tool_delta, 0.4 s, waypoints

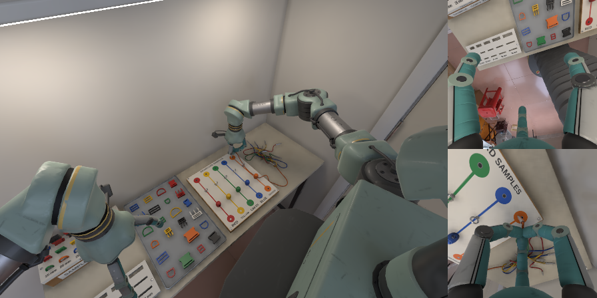R 46 721 664, 0 100 0, 43 0 90, 0, tips 0 -7 134, 6 5 134, -7 4 132. L -206 467 136, 0 100 0, 62 0 78, 142, tips 0 82 147, 71 -41 147, -71 -41 147. Base. Camera 1537, 0 73 69, 100 1 0

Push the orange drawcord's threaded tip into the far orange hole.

R499508503500500500500t500506497i493495494m504497497 L500500500 B500500500
